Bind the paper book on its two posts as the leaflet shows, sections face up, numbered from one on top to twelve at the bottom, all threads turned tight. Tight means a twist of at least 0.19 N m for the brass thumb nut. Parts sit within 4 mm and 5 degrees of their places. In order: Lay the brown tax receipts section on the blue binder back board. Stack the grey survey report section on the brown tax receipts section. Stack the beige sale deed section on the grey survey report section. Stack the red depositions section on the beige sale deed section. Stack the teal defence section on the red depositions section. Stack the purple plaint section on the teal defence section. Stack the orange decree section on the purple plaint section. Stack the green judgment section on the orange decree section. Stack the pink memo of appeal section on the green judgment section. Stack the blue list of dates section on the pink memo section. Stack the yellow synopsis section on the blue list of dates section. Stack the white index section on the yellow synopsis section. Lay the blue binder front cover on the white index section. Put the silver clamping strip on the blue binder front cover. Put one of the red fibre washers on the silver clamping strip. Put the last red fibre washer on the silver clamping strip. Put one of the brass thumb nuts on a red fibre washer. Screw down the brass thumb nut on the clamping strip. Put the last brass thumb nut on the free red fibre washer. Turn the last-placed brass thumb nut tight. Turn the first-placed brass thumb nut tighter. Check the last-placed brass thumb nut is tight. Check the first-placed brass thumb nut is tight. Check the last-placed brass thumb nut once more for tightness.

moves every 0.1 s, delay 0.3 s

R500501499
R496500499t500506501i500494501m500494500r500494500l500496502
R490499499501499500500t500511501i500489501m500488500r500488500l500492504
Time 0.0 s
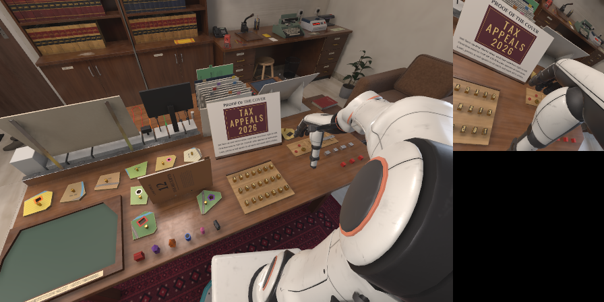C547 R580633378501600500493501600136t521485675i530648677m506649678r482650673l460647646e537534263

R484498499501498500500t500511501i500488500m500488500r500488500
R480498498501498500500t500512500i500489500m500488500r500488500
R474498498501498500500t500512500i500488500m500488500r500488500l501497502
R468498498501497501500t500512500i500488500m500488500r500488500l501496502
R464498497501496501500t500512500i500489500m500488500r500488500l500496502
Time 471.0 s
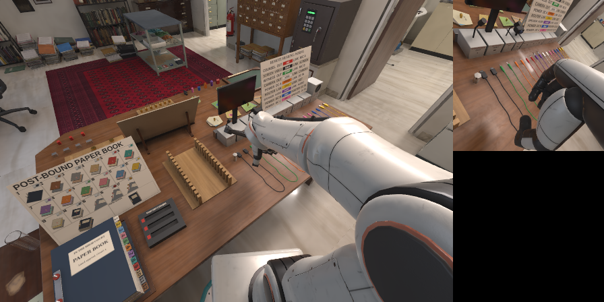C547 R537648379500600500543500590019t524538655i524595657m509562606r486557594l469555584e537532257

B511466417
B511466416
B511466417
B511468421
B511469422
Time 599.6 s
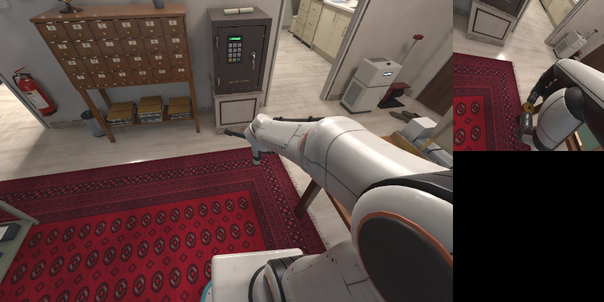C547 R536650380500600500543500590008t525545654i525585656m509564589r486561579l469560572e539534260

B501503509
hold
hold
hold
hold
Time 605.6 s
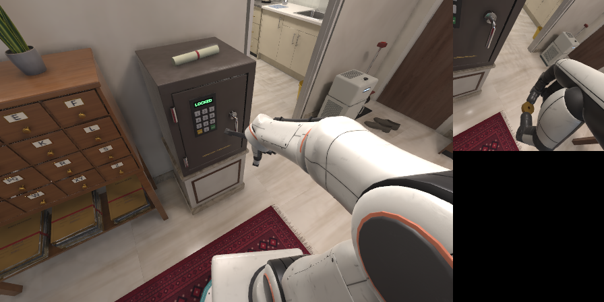C547 R537650380500600500543500590008t525545655i526585656m509564589r486561579l469560572e539534257

B561496416
B562495415
B561495417
B560495418
B560496419
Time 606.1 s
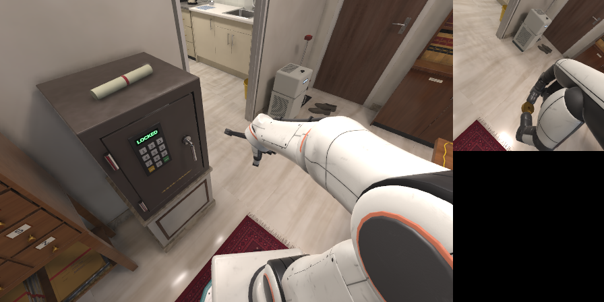C547 R537650380500600500543500590008t525545655i526585656m509564589r486561579l469560572e539534256

B559496421
B556496423
B554496426
B552496428
Rt502508497i501493497 B550497432
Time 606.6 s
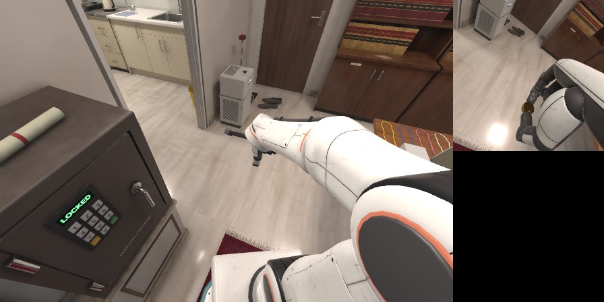C547 R537650380500600500543500590008t525545655i526585656m509564589r486561579l469560572e539534256

B546498437
B542498443
B539498447
B535498453
B530499459
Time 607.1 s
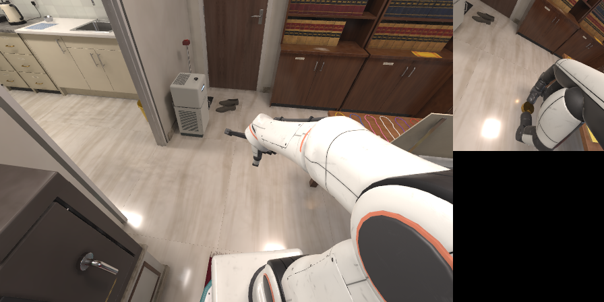C547 R537650380500600500543500590008t525545655i526585656m509564589r486561579l469560572e539534257

B525499465
B521499471
B517500478
B512500485
B507500491
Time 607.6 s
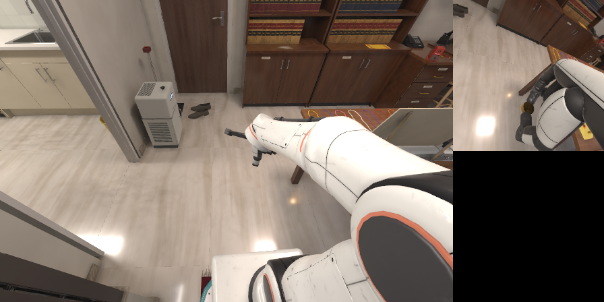C547 R537650380499600500543500590008t525545655i526585656m509564589r486561579l469560572e539534258

hold
B503500499
B507500500
B511500500
B515500500
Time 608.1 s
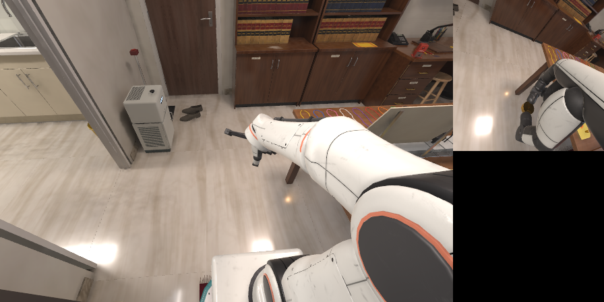C547 R536650380499600500543500590008t525545655i526585656m509564589r486561579l469560572e539534260

B520500500
B524500500
B527500500
B531500500
B535500500
